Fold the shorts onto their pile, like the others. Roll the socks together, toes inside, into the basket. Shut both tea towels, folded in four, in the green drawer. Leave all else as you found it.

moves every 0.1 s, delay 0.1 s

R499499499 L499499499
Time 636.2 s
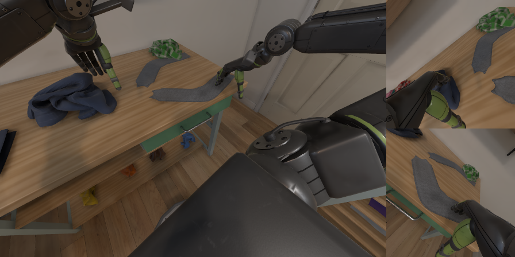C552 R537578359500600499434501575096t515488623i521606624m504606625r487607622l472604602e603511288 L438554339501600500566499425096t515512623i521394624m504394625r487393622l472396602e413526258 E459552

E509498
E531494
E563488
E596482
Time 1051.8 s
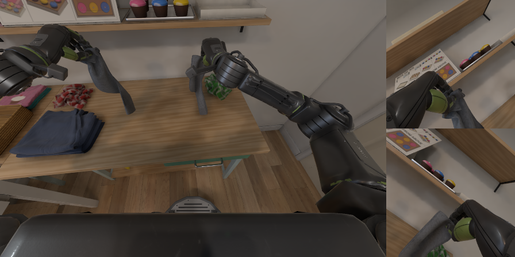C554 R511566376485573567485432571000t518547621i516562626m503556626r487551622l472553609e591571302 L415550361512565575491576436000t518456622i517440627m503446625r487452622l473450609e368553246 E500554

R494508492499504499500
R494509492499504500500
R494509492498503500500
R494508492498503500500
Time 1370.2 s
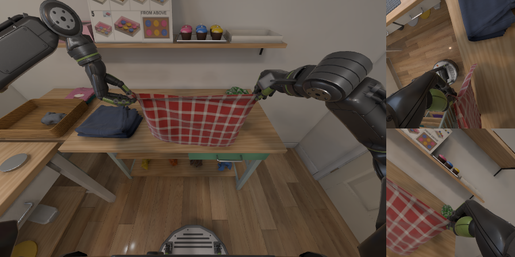C546 R556563343498594534495466594000t514548624i523553626m503550627r487547621l472549609e619566279 L448563344576562517552424539000t516455623i523448626m505453626r488453622l472451609e389537285 E500546

R501498475495501500500 L501499473
R501499475495501500500 L501499473
R501500475495501500500 L501499474
R500504478494501500500 L500503476
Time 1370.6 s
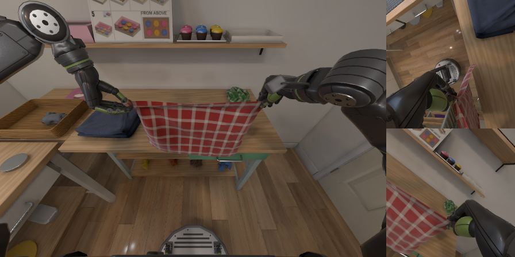C546 R556563332498596527496473596000t514548624i523553626m503550627r487547621l472549609e620564277 L449563333577562517552424539000t516455623i523448626m505453626r488453622l472451609e383538278 E500546

R500509482492501500500 L500507479
R500511485492500499500e503493496 L499509481
R500513487492500499500e506491493 L499511482
R500521491494500500500e507501490 L500520488
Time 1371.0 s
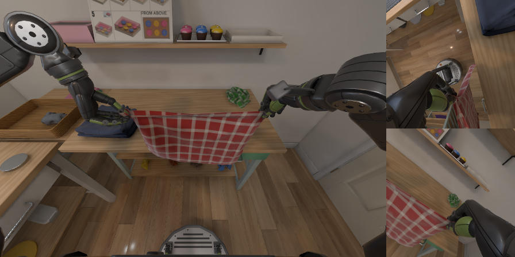C546 R556567325500599517497483598000t514548624i523553627m503550627r487547621l472549609e621562276 L448566324577562517552424539000t516455623i523448626m505453626r488453622l472451609e379540273 E500546

R500530496496500500500e506510489 L500529494
R501535499497500500500 L500533498
R501535500498500500500 L500534498
R500535499498500500500 L500533498
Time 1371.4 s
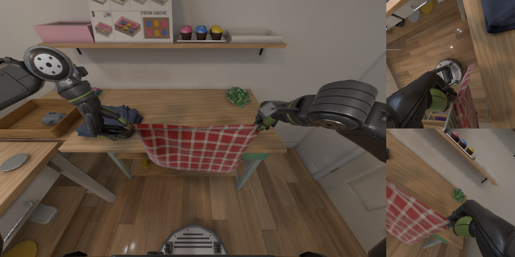C546 R556581323499599511497489599000t514548624i523553627m503550627r487547621l472549609e624564271 L449579322577562517552424539000t516455623i523448626m505453626r488453622l472451609e376544270 E500546

R500535498498500500500 L499533498
R501534499498500500500 L499533497
R501535499498500500500 L500533497
R500535499498500500500 L500533498e497507496
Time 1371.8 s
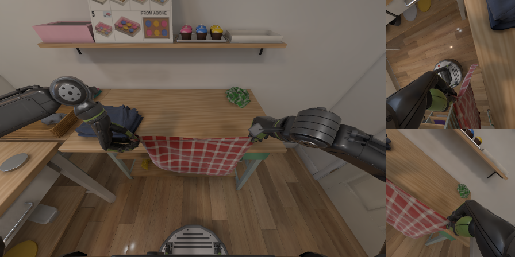C546 R556596323499600508497492600000t514548624i523553627m503550627r487547621l472549609e626570266 L449594321577562517552424539000t516455623i523448626m505453626r488453622l472451609e375550268 E500546

R500534500498500500500 L500533498e499506499
R501531503 L500529502
R501527506 L500525506
R500525507 L499524508
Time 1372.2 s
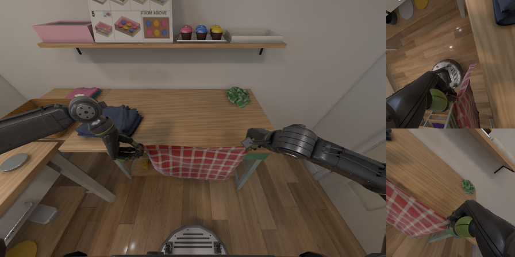C546 R556610324499600505497495600000t514548624i523553627m503550627r487547621l472549609e626575263 L449608322577562517552424539000t516455623i523448626m505453626r488453622l472451609e375553268 E500546

R500525508 L500523508
R500525508 L500523508
R501523509500500499500 L500522508
R501516514 L500515513
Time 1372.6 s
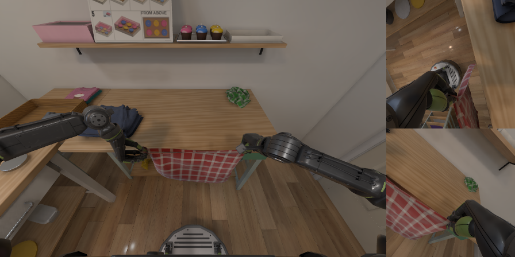C546 R556622327499600505497495600000t514548624i523553627m503550627r487547621l472549609e625580262 L449619326577562517552424539000t516455623i523448626m505453626r488453622l472451609e376556271 E500546

R501509519 L500507518
R500505522 L500504520
R500504522 L500504520
R500504521 L500503520
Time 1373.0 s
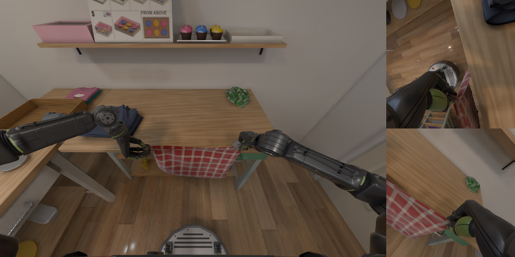C546 R556627337500600505497495600000t514548624i523553627m503550627r487547621l472549609e621584266 L449623335577562517552424539000t516455623i523448626m505453626r488453622l472451609e381559277 E500546

R501504521 L500502520
R501502522499500500500 L500501520
R500500523497500500500 L500500521
R500499523496500500500 L500499522
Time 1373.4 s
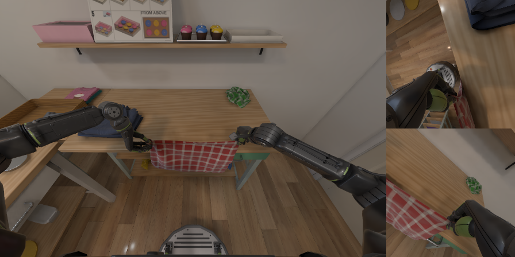C546 R556628346500600503497497600000t514548624i523553627m503550627r487547621l472549609e618585270 L449624343577562517553424539000t516455623i523448626m505453626r488453622l472451609e384560282 E500546

R500498523497500500500 L500498522
R501498523497500500500 L500498522
R501498523497500500500 L500499521
R500499523497500500500 L500499521
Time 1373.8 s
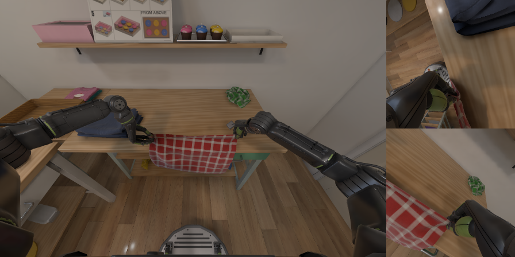C546 R557628356500600498496502600000t514548624i523553627m503550627r487547621l472549609e612586277 L449624353577562517553424539000t516455623i523448626m505453626r488453622l472451609e389561288 E500546

R500499522496500500500 L500498521
R501499522496500500500 L500498522
R501498521497501500500 L500499520501499500500
R500498513 L500499512
